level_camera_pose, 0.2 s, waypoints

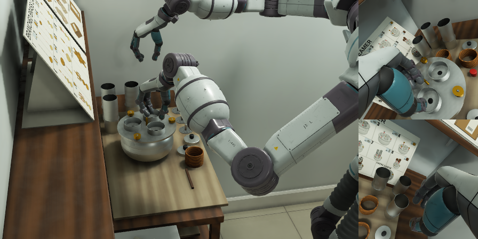R -120 899 1961, 1 100 0, -100 1 6, 32, tips 21 31 153, 34 84 155, 9 84 154. L -79 970 1643, 1 100 0, 84 -1 -54, 32, tips 22 -32 153, 34 -84 154, 9 -84 154. Base. Camera 1174, 0 52 85, 100 -1 0
R470725740501600500400501506032t500500500i500500500m500500500 L480743661501600500584499446032t500500500i500500500m500500500 B500500500

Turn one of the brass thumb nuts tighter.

L477743658501600499595499469032m500500501
